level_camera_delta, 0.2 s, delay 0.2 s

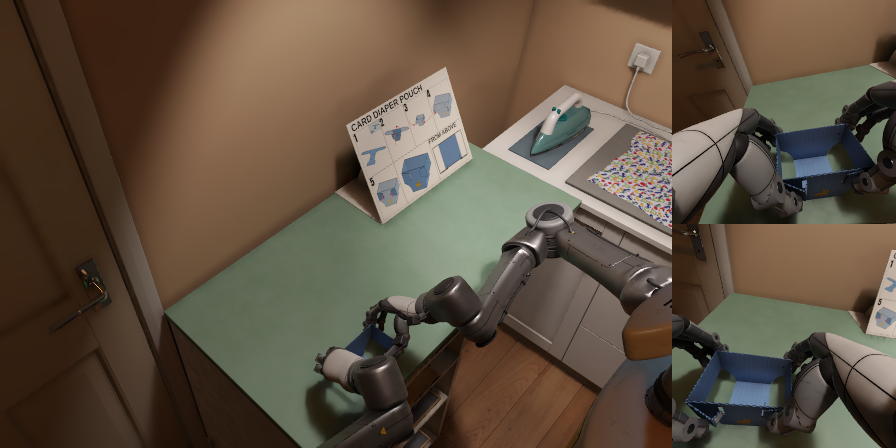R 104 1115 743, -30 92 -27, -51 8 86, 71, tips 11 7 134, 26 95 135, 8 94 135, -11 89 132. L 39 1112 668, 23 92 32, 87 -4 -50, 82, tips 11 -3 134, 25 -100 136, 6 -101 135, -11 -98 131. Base. Camera 1190, 0 71 71, 100 0 0

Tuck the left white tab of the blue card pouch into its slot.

R500500500500500500485t496508500i498494500m500499500 L498501501500499500476t500486501i499511500m500506500r500506500 B500500500
